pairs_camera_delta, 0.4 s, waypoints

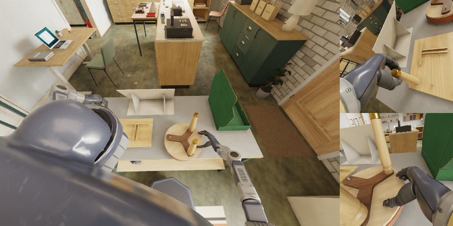R 207 189 790, -68 24 70, 16 -88 45, 86, tips 25 -3 125, 21 98 126, 4 98 125, -13 99 122, -28 99 105. L -460 -30 775, 1 57 82, -79 51 -35, 19, tips 15 -30 124, 24 -64 125, 7 -64 125, -10 -43 56, -22 -42 51. Base. Head 32 54. Camera 828, -1 -58 -82

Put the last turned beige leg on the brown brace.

R: position x=-4 y=+5 z=+3 rotation rx=+0.7 ry=+0.3 rz=-0.4 grip=+1 thumb thumb_x=-10 thumb_y=-1 thumb_z=+0 index index_x=+0 index_y=-1 index_z=+0 middle middle_x=+0 middle_y=+0 middle_z=+0 ring ring_x=+0 ring_y=-1 ring_z=+0 little little_x=+0 little_y=+0 little_z=+0 | L: position x=+34 y=-39 z=-55 rotation rx=+0.0 ry=-0.9 rz=-1.0 grip=-15 thumb thumb_x=+2 thumb_y=-24 thumb_z=-9 index index_x=-2 index_y=+14 index_z=-5 middle middle_x=-1 middle_y=+13 middle_z=-5 ring ring_x=+0 ring_y=-1 ring_z=-1 little little_x=+0 little_y=+0 little_z=+0 | base forward=+0 left=+0 turn_left=+0.0 | head pan=-0.1 tilt=+0.0
